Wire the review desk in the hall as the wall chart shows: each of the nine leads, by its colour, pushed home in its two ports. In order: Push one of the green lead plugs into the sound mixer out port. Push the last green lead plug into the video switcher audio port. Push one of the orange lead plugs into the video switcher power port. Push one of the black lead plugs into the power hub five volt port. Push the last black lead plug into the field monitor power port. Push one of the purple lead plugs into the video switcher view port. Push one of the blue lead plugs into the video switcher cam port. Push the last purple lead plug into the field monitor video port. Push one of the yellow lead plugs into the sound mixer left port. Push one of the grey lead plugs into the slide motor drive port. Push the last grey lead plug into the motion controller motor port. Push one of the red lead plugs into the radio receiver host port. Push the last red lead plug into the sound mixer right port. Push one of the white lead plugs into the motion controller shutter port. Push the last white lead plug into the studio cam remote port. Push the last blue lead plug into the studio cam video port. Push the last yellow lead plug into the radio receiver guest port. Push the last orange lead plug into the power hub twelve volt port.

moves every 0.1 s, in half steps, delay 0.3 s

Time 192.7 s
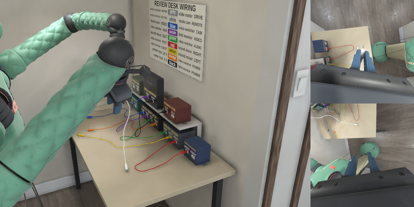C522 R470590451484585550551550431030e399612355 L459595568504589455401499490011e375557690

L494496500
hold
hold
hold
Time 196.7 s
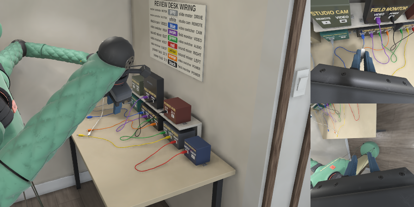C522 R470590451484585550551550431030e399612355 L436664713563578506510500400011e277601724

Re508498502 L535602563505472491500e573536505
Re507496504 L539588554502478492500e576538504
L540580546502484494500e577540500
L532566529503490497500e565532499
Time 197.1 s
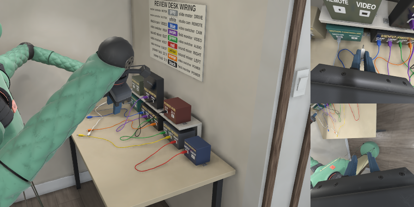C522 R470590451485585550551550431030e399613355 L442689728564573523533500406011e288607726

L523552514
L517534507
L509518505
L504506501
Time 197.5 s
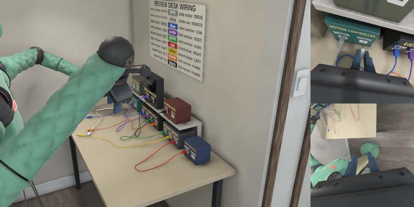C522 R470590451484585550551550431030e399612355 L450707739563570532545500411011e301614726

L500500500
hold
hold
hold
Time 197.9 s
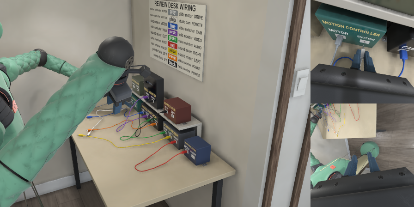C522 R470590451485585550551550431030e399613355 L453712740564570533545501411011e305617726

hold
L498498499
L500498500
hold
L498498499
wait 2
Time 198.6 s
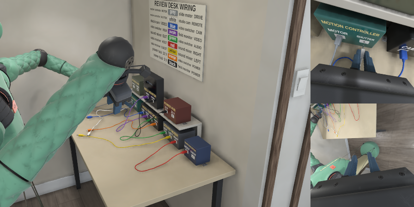C522 R470590451485585550551550431030e399613355 L453713740564570533545501411011e305617726

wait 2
L501498502
L510496509
L517496513
L519496513
L518498511
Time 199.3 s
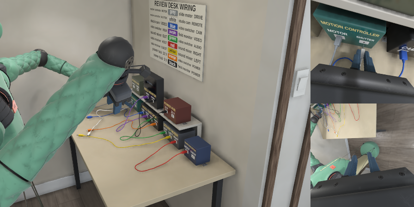C522 R470590451485585550551550431030e399613355 L454713740564570533545500411011e305617726

L516498510
hold
hold
L506498508
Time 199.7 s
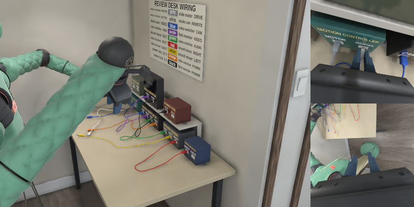C522 R470590451485585550551550431030e399613355 L458713742563571532545500411011e309617725

L508498508
L510498509
hold
L505498505
